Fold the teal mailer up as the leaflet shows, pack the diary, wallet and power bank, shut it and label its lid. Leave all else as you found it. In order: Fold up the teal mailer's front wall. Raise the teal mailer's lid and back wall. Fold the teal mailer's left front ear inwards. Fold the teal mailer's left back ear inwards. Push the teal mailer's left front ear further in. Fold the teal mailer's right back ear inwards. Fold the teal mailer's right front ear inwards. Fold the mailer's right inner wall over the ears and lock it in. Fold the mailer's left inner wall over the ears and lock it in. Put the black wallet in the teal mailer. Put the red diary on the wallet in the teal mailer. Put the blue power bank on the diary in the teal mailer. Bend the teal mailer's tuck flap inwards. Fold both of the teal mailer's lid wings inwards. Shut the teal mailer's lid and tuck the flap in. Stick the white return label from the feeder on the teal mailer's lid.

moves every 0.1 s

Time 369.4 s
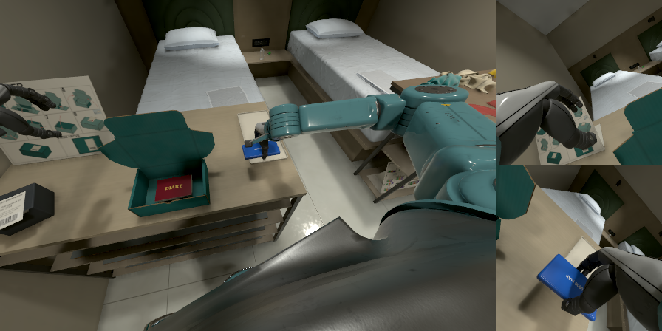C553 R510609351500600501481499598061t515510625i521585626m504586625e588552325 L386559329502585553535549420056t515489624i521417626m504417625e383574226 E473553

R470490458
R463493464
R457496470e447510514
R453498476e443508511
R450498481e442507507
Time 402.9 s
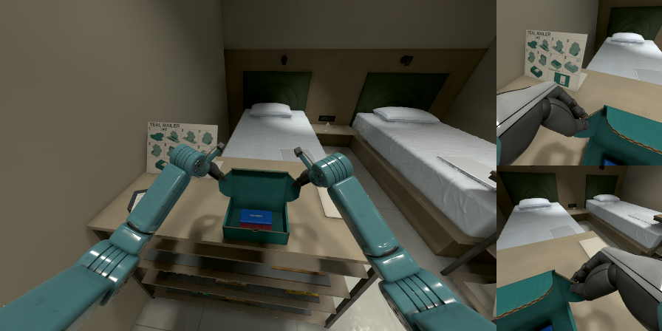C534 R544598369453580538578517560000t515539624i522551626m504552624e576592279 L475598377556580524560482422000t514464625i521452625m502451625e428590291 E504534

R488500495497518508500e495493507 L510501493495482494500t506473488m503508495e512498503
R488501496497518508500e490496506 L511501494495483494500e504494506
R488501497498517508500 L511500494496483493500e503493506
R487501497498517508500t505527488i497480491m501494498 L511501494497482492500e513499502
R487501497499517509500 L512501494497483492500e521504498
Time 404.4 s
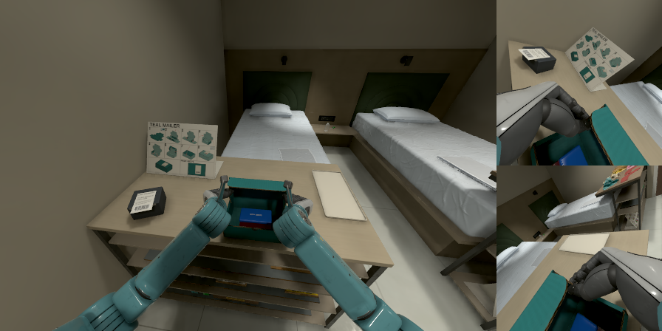C534 R535604357470542585594530518000t517536625i523550626m505553625e570608262 L480604364551542575586470459001t517466625i522452625m505449625e429608271 E504534

R494519485518496498500 L502519484519504498500
R495520486518495497500e507514466 L502519486518504499500
R496519488516495496500e501513467 L502519488516505500500e494511468
R496517490513496496500e497511471 L502517490513505500500e501511469
R496513493508496497500e497507480 L503512493509504500500e504508477
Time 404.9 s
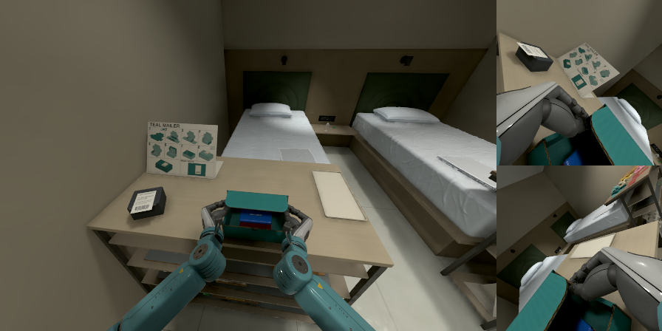C534 R534612349469515594595515529000t516537625i523550626m505553625e573614246 L479612356554516583584485448000t516466625i522452625m505449625e425614254 E504534

L504507496e502503489
R495503499501497500500 L504503498501503500500e500501496
Le499500499
hold
Rt503523491i496486494m500494497
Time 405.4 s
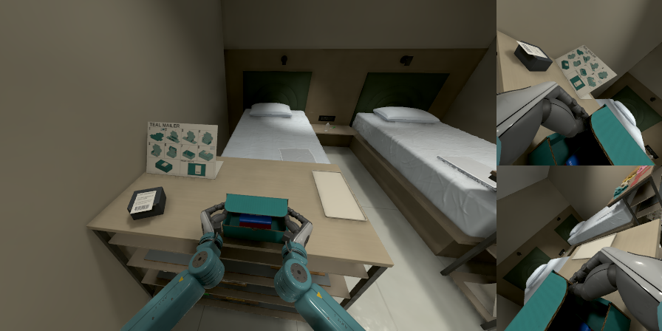C534 R534614348468513594594513530000t516537625i523550626m505553625e572615243 L479614356555513583584488447000t516466625i522452625m505449625e425615251 E504534

Rt501508497i499495498m500498499
Rt500499500i502500500m500501500
Rt502499500i504500500m500501500
R498501501t501499500i501500500m500502500
Rt500498500i500501500m500503500
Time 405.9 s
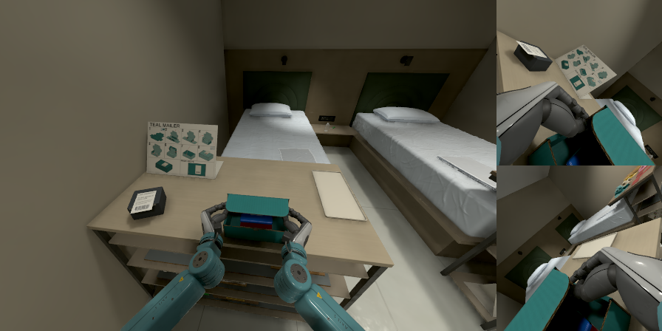C534 R533614348467512593594513532006t517534625i523554627m505555625e572615243 L479614356555513583584488446000t516466625i522452625m505449625e426615251 E504534

Rt499496500i500504500m500506500
Rt499490499i499514499m500511500 Lt503470487i498515493
Rt499487499i499516497m500514500
Rt499485499i498522496m499514500
Ri497520497m499512500
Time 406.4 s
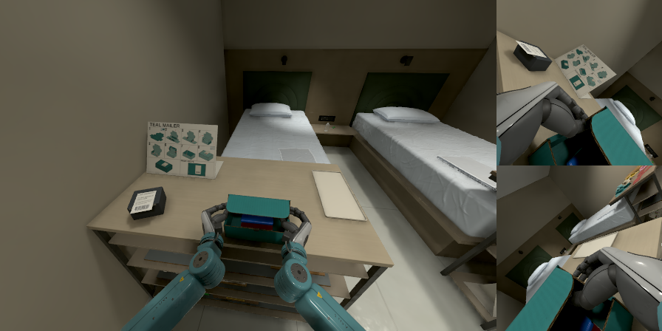C534 R533614348466512593594513532031t516523625i522568625m505569625e572615243 L479614355555513582583488446000t514465625i519452625m505449625e426615251 E504534

Rt500495500i499508501m499509500
Rt500499500i500499502m500504500
Rm501500500
Ri500497501m500499500
hold
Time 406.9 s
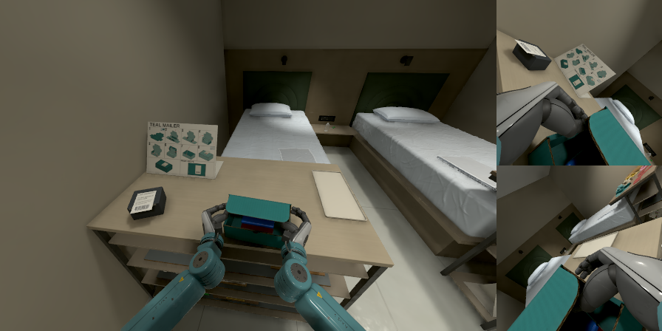C534 R533614349466513593594513532047t515516624i521578625m504578625e572615243 L480614355556513582583487445000t514464624i519452625m505449625e426615251 E504534

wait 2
Lt506471488
hold
R500500500500500499500
R501500500499499497500
R503499499499498495500
R504499499499497493500
R504500500498497493500
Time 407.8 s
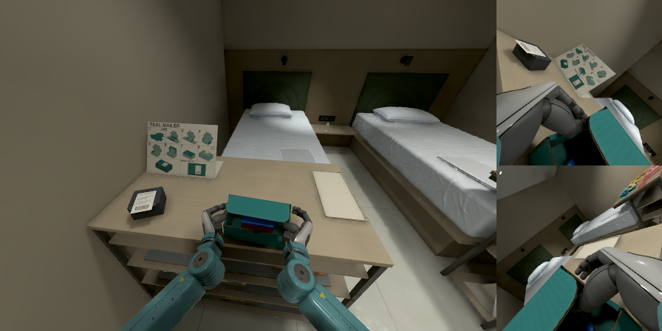C534 R534614348465516592594507535047t515516624i521578626m504578625e575615243 L480614355556513582583487445000t514464625i519452625m505449625e426615251 E504534

R503499500498497494500
R503499498499497495500
R501498494499498496500
R500498489
R499497484500500499500
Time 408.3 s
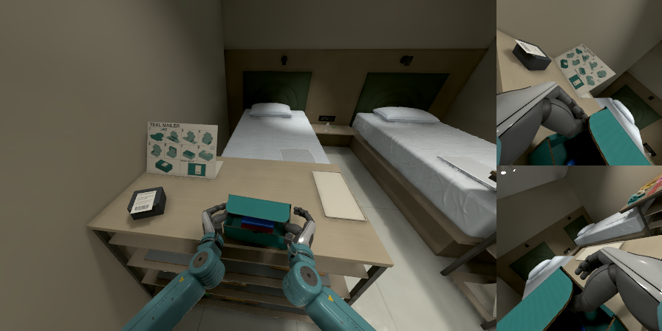C534 R535613346463521590592500538047t515516624i521578626m504578625e578614242 L480614355556513582583487445000t514464625i519452625m505449625e426615251 E504534

R500496479
R503493474500501501500e509501484 Lt507471487i500514494
R508491472500501503500
R523487477499501503500
R537484483498501502500 Li498512495m499509495
